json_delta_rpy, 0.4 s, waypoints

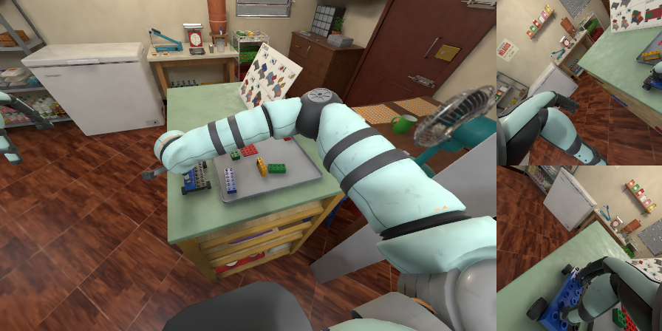R 517 54 64, 1 1 -100, 100 3 1, 50, tips 13 8 105, 18 72 106, 3 71 106. L 473 280 277, 0 0 -100, -100 0 0, 81, tips 13 10 103, 18 -89 104, 3 -89 105. Base. Head -17 41. Camera 137 -23 482, 64 -22 -74, -28 -96 4

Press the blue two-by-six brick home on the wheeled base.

{"right": {"position": {"x": 0.0, "y": -1.4, "z": -3.0}, "rotation": {"roll": 0.1, "pitch": 0.6, "yaw": -0.5}, "grip": 0.59, "thumb": {"thumb_x": 0.8, "thumb_y": 3.1, "thumb_z": 0.0}, "index": {"index_x": 0.0, "index_y": -2.4, "index_z": 0.0}, "middle": {"middle_x": 0.0, "middle_y": -2.0, "middle_z": -0.2}}, "left": {"position": {"x": 2.6, "y": 0.0, "z": -0.9}, "rotation": {"roll": 0.0, "pitch": 0.1, "yaw": 0.0}}}
